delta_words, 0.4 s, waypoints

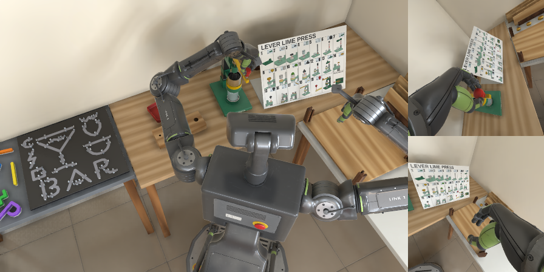R 440 948 713, -20 97 16, 61 -1 79, 30, tips 15 24 124, 24 70 125, 7 69 125, -10 41 66, -22 39 60. L 141 977 958, -2 100 4, -66 1 -75, 20, tips 15 -28 124, 24 -63 125, 6 -65 125, -10 -43 56, -22 -41 51. Base. Camera 1309, -2 83 56, 100 3 0

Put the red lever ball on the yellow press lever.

R right 0 close 1t500499500i500500500m500500500r500500500l500500500 L right 1 down 9 tipleft 3 close 15t502482495i498509497m500508497r500500500l500500500
